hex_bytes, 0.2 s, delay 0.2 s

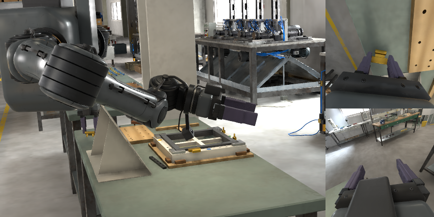R 188 245 1091, 96 26 -14, -15 0 -99, 94. L -360 516 2141, 0 100 -3, 99 0 -12, 45. Base. Camera 575, -1 20 98, 100 6 0

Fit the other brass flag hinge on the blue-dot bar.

800800800800800800000800800800800800800A01800800800
